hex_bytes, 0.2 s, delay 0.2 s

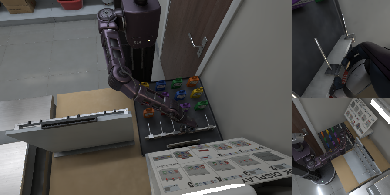R 248 838 241, 9 86 -49, 99 -1 16, 15, tips 14 20 91, 14 59 91, 5 36 62, -8 34 56, -18 33 50. Base. Camera 1768, 3 89 46, 100 -4 0

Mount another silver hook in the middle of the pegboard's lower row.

800800800800800800E0B7FA8137FE8017F47FF800800800800800800800800800800800800
